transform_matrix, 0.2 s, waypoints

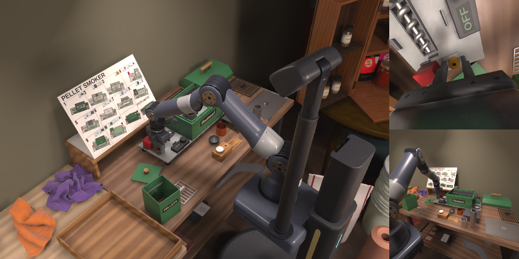R 604 169 61, 0 0 -100, -100 -1 0, 34. Base. Camera -396 919 1278, 53 -52 -66, -71 -71 -1
matrix: 0.007 -1.000 0.004 0.604 -1.000 -0.007 0.002 0.169 -0.002 -0.004 -1.000 0.061; gripper: 0.034
base: 0.000 0.000 0.000

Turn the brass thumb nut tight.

matrix: 0.439 -0.898 0.001 0.605 -0.898 -0.439 0.002 0.169 -0.001 -0.002 -1.000 0.061
